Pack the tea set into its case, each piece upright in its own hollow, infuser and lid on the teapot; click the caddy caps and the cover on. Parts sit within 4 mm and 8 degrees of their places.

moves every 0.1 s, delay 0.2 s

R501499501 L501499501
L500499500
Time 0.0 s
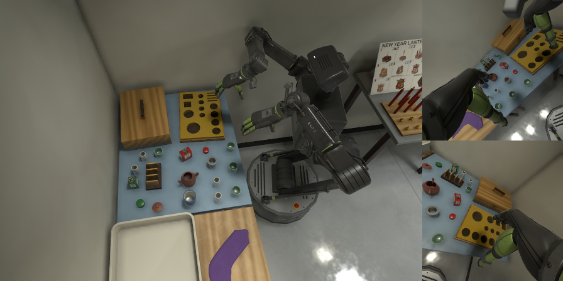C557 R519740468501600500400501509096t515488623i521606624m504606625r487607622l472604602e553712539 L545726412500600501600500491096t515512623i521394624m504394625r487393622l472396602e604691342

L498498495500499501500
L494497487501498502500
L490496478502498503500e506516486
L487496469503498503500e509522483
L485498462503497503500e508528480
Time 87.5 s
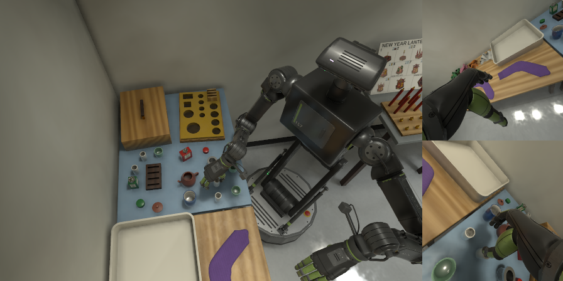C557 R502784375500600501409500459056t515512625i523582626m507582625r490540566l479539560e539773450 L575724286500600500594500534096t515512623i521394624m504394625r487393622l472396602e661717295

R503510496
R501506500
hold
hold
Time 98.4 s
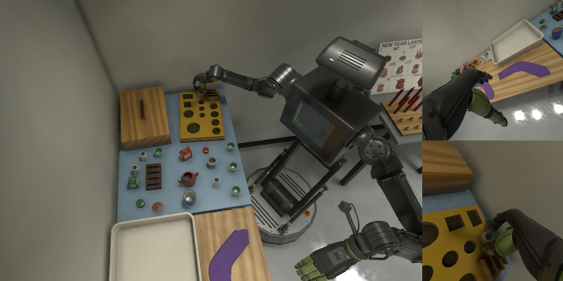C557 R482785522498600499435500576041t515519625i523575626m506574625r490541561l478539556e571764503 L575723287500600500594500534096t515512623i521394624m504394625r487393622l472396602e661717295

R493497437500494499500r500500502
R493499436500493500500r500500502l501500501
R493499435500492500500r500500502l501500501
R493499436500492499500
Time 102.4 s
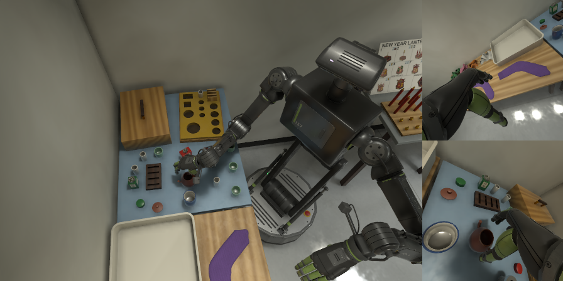C557 R469789391500600500406500534086t515496625i524597625m507598625r490540566l479539559e532768443 L575724286500600500594500534096t515512623i521394624m504394625r487393622l472396602e661717295

R500516503
R500520503
R500519503
R500513502
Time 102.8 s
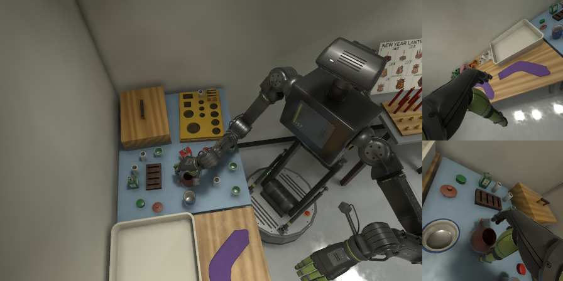C557 R469794392500600500406500534086t515496625i524597625m507598625r490540566l479539559e533769444 L575724286500600500594500534096t515512623i521394624m504394625r487393622l472396602e661717295

R500507501499500501500
hold
hold
hold
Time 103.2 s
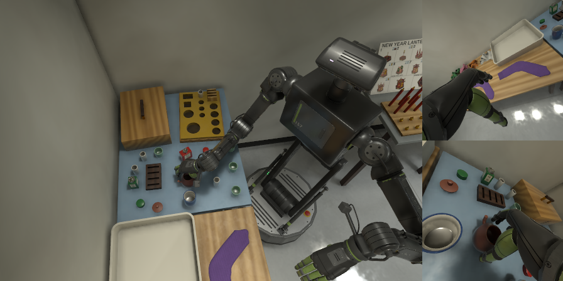C557 R469799392500600500406500534086t515496625i524597625m507598625r490540566l479539559e535770445 L575724286500600500594500534096t515512623i521394624m504394625r487393622l472396602e661717295

Rt500504500i500494500m500495500
hold
Rt500504500i500495500m500495500
Rt500504500i500495500m500495500
Rt500504500i500494500m500495500
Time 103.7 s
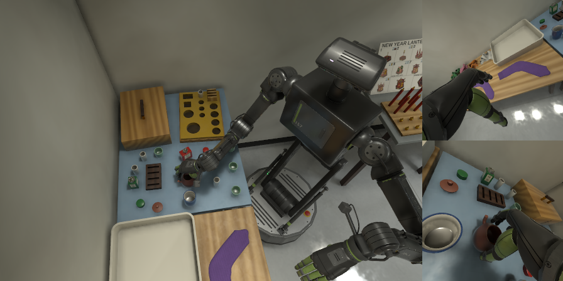C557 R469799392500600500406500534078t515500625i523592625m506593625r490540566l479539559e535770445 L575724286500600500594500534096t515512623i521394624m504394625r487393622l472396602e661717295

Rt500504500i500495500m500495500
Rt500504500i500495500m500495500
Rt500498500i500499500m500495500
Rm500495500
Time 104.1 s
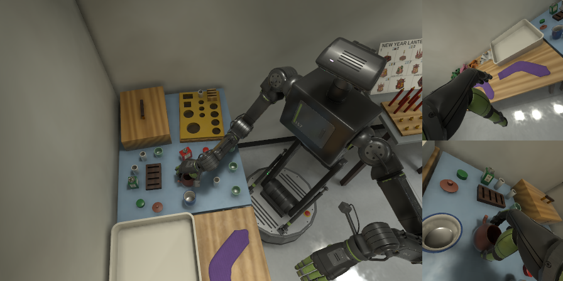C557 R469799392500600500406500534069t515503625i523586625m506587625r490540566l479539559e535770445 L575724286500600500594500534096t515512623i521394624m504394625r487393622l472396602e661717295

Rt500503500i500498500m500499500
Rt500513500i500494500m500496499r500500498l500500499
Rt501522499i499490499m500492498r500500497l500500497
R500496501t501523499i499489500m500489498l501500497
R500490501t501523498i499487499m500488498r500500497
R500479504500500500500r500500497l501501498
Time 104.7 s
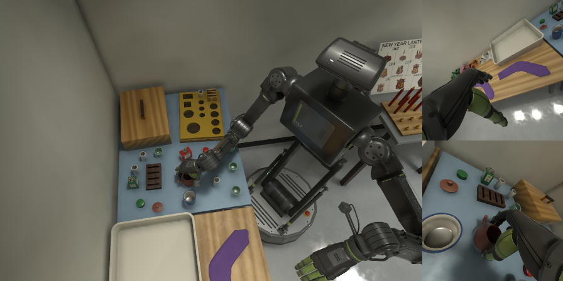C557 R469799392500600500406500534065t515504625i524585625m506584625r490540564l478539558e535770445 L575724286500600500594500534096t515512623i521394624m504394625r487393622l472396602e661717295

R500467509l500500498
R501461520500497500500r500500497l500500498e488495512
R502462534500493500500l500500498e489497528
R503470546500487499500r500501497l500501498e494499543
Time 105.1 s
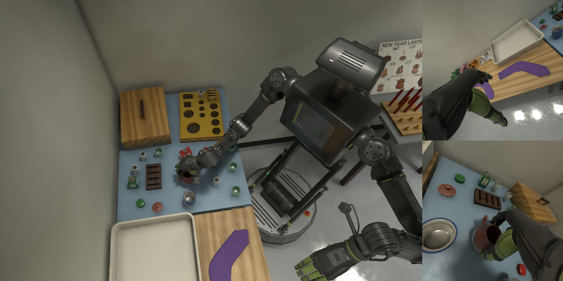C557 R469791393500600500406500534064t515505624i524584625m506583625r490540561l479540555e533769445 L575724286500600500594500534096t515512623i521394624m504394625r487393622l472396602e661717295

R503479549500481499500
R503487549500476500500
R503492547500474500500r500501499l500501498
R503495545500474500500
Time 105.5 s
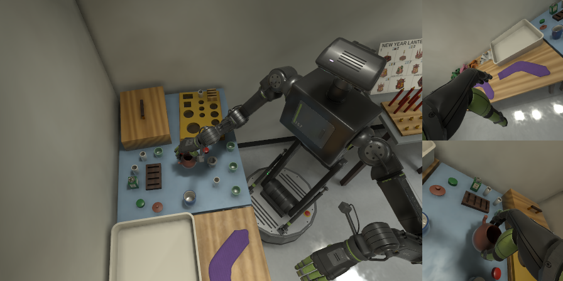C557 R470779410500600500401500516064t515505624i524584625m506583625r490541558l478541553e530768462 L575724286500600500594500534096t515512623i521394624m504394625r487393622l472396602e661717295

R503497544500474500500
R504499544500473500500r500501499
R504500545500473500500
R504501546500474500500
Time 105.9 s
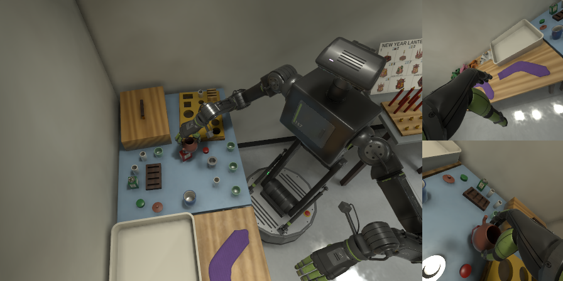C557 R471777430500600500403500477064t515505624i524584625m506583625r490542557l478541551e536764488 L575724286500600500594500534096t515512623i521394624m504394625r487393622l472396602e661717295

R503503548500475500500
R503506547500478500500
R504510544500482500500
R503516536500488500500
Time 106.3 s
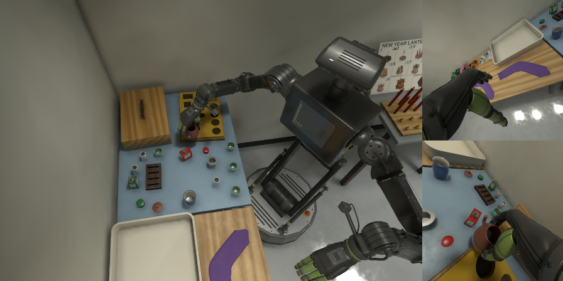C557 R472778449500600500419500442064t515505624i524584625m506583625r490542556l478541551e546755508 L575724287500600500594500534096t515512623i521394624m504394625r487393622l472396602e661717295

R502520526
R502519516501499500500
R502514507
R501508501
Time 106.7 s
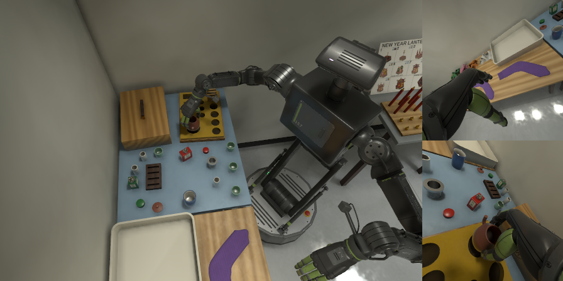C557 R473784465500600499431500428064t515505624i524584625m506583625r490542556l478541551e554752514 L575724287500600500594500534096t515512623i521394624m504394625r487393622l472396602e661717295

hold
R501500500
R501499500t502523498r499501500
hold
